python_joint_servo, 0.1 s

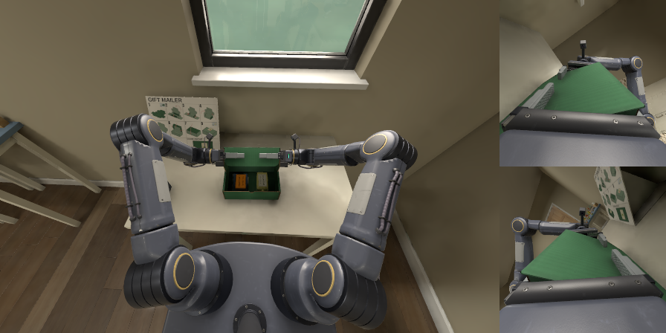R joints 15 63 9 84 63 75 -90, 521 -18 171, -4 100 0, 60 2 -80, 110. L joints 10 59 -9 88 74 85 -97, 516 66 171, 5 -100 0, -60 -3 80, 110. Torso joints 526. Base. Head 3 54. Camera 47 4 750, 58 4 -81, 6 -100 0
right.servo_j([0.268, 1.098, 0.153, 1.458, 1.094, 1.304, -1.575])
right.gripper.move(0.110)
left.servo_j([0.172, 1.035, -0.154, 1.534, 1.292, 1.487, -1.690])
left.gripper.move(0.110)
torso.move(0.526)
base.move(0.000, 0.000, 0.000)
head.move(0.061, 0.943)

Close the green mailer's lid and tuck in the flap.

right.servo_j([0.313, 1.101, 0.197, 1.540, 1.073, 1.255, -1.898])
left.servo_j([0.200, 1.038, -0.124, 1.602, 1.269, 1.459, -2.017])
head.move(0.060, 0.943)
